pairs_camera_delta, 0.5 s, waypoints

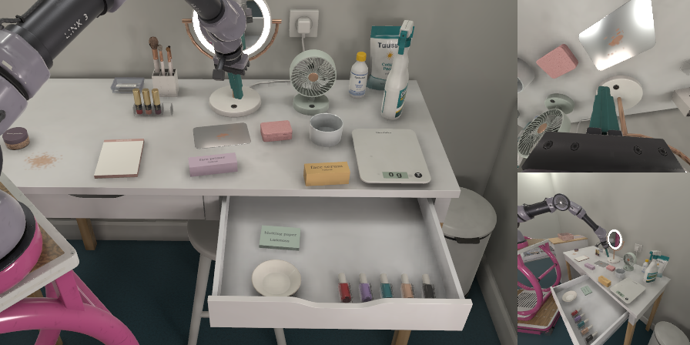R -55 -210 1437, 11 56 82, -92 -25 30, 0. Camera 1606, -1 -77 -64

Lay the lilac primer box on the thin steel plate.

position x=+7 y=+10 z=-30 rotation rx=-3.8 ry=+3.2 rz=+4.4
